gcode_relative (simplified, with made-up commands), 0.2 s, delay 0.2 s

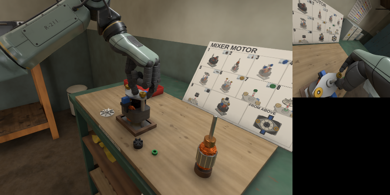R 647 82 158, 0 0 -100, 77 -64 0, 13, tips 20 34 149, 20 79 150, 8 52 89, -13 49 79. Camera 524 -346 350, 27 86 -43, 96 -29 2

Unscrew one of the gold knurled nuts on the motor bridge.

G91 G1 X0.3 Y0.3 Z0.3 A0.0 B-0.1 C0.7 S1.7
M100 (thumb) -0.1 3.3 0.0
M100 (index) 0.3 -2.7 0.1
